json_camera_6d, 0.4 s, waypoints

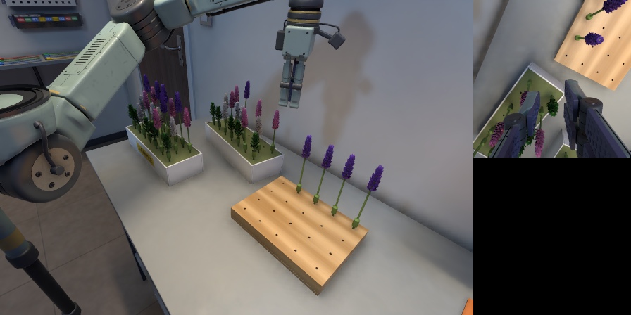R 127 -142 558, -3 82 57, -37 52 -77, 26. Base. Camera 461, 2 -82 -56
{"arm": {"position": [0.127, -0.142, 0.558], "rotation": [0.930, 0.228, -0.287, -0.365, 0.519, -0.773], "gripper": 0.026}, "base": [0.000, 0.000, 0.000]}

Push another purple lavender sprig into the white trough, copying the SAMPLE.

{"arm": {"position": [0.166, -0.083, 0.504], "rotation": [0.930, 0.224, -0.290, -0.366, 0.518, -0.773], "gripper": 0.026}, "base": [0.000, 0.000, 0.000]}
